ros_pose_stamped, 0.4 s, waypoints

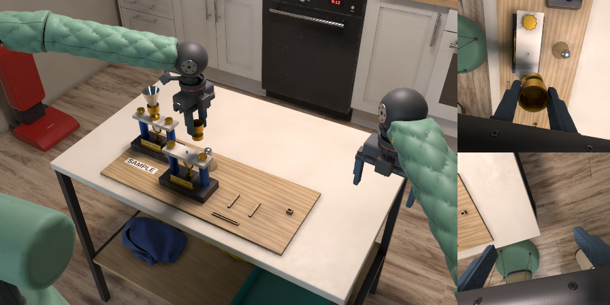R 719 -366 273, 0 0 -100, 0 -100 0, 110. L 705 155 233, 0 0 -100, 100 -6 0, 37. Camera -62 -562 1013, 60 48 -64, 60 -80 -3
right_pose: {position: {x: 0.7189, y: -0.3661, z: 0.2732}, orientation: {x: 1.000, y: 0.000, z: -0.001, w: 0.000}}
right_gripper: {position: 0.1100}
left_pose: {position: {x: 0.7050, y: 0.1546, z: 0.2325}, orientation: {x: -0.729, y: -0.684, z: -0.001, w: 0.001}}
left_gripper: {position: 0.0367}

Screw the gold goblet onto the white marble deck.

right_pose: {position: {x: 0.7183, y: -0.3667, z: 0.2734}, orientation: {x: 1.000, y: 0.000, z: -0.001, w: 0.001}}
left_pose: {position: {x: 0.6888, y: 0.1841, z: 0.2382}, orientation: {x: -0.613, y: -0.790, z: -0.001, w: 0.001}}
left_gripper: {position: 0.0272}
